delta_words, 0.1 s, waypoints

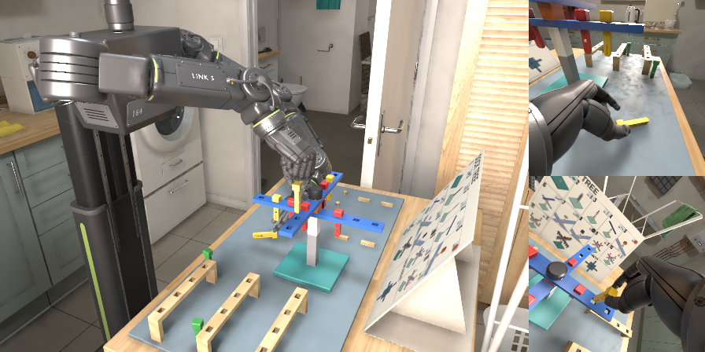R 60 361 729, 0 100 0, 89 0 -46, 5, tips 14 25 105, 14 49 106, 5 37 53, -8 35 47, -19 35 43. L 20 586 947, -67 74 -5, -8 0 100, 18, tips 12 -18 105, 13 -61 106, 6 -37 62, -9 -33 55, -18 -33 50. Base. Camera 1476, -1 43 91, 100 2 0

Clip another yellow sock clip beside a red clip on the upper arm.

R right 1 down 1 near 2 cw 3 close 5t502513497i501488496m500500500r500499500l500500500 L right 4 down 9 away 2 cw 4 close 1t500500500i500500500m500500500r500500500l500500499 B500500500
